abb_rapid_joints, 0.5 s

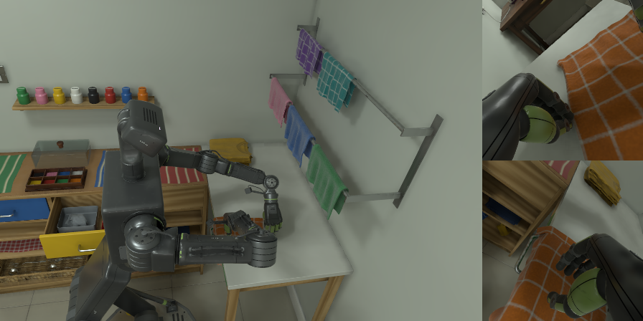R joints 89 11 -122 101 66 -21 22, 370 97 236, 2 3 -100, 12 99 3, 33, tips 15 23 125, 21 71 126, 4 71 125, -13 71 122, -28 73 110. L joints 60 21 -67 46 102 -70 -84, 554 113 192, -1 -4 -100, 9 100 -4, 0, tips 14 -43 124, 22 -52 126, 4 -50 125, -13 -50 122, -27 -53 109. Torso joints 472. Base. Camera 68 -857 1383, 25 76 -60, 96 -25 10
T_ROB_R: MoveAbsJ [89.1,11.4,-121.6,100.9,65.6,-21.4,21.8], vmax, fine, tool0;
T_ROB_R: g_MoveTo 32.9;
T_ROB_R: Set_thumb [15.0,22.9,124.5];
T_ROB_R: Set_index [20.9,70.8,125.9];
T_ROB_R: Set_middle [3.9,70.9,125.5];
T_ROB_R: Set_ring [-13.0,71.2,121.7];
T_ROB_R: Set_little [-27.7,73.0,109.5];
T_ROB_L: MoveAbsJ [60.0,20.8,-67.0,45.8,102.2,-70.5,-84.0], vmax, fine, tool0;
T_ROB_L: g_MoveTo 0.0;
T_ROB_L: Set_thumb [14.4,-42.6,124.1];
T_ROB_L: Set_index [21.9,-52.0,125.8];
T_ROB_L: Set_middle [3.8,-50.0,125.1];
T_ROB_L: Set_ring [-12.9,-50.4,122.0];
T_ROB_L: Set_little [-27.3,-53.1,109.3];
Set_torso [471.8];
Set_base [0.0,0.0,0.0];

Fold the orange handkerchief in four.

T_ROB_R: MoveAbsJ [83.9,8.2,-116.8,95.7,71.7,-24.9,11.2], vmax, fine, tool0;
T_ROB_R: g_MoveTo 33.4;
T_ROB_R: Set_thumb [15.0,23.1,124.5];
T_ROB_R: Set_index [21.0,70.7,125.9];
T_ROB_R: Set_middle [3.9,70.5,125.5];
T_ROB_R: Set_little [-27.6,73.4,109.5];
T_ROB_L: MoveAbsJ [62.4,16.0,-67.6,36.0,103.6,-71.8,-88.5], vmax, fine, tool0;
T_ROB_L: g_MoveTo 0.2;
T_ROB_L: Set_thumb [14.6,-46.5,123.3];
T_ROB_L: Set_index [21.3,-49.9,125.1];
T_ROB_L: Set_middle [4.2,-49.5,125.0];
T_ROB_L: Set_ring [-12.9,-50.5,122.0];
T_ROB_L: Set_little [-27.4,-53.2,109.3];
Set_base [-0.1,0.0,0.0];
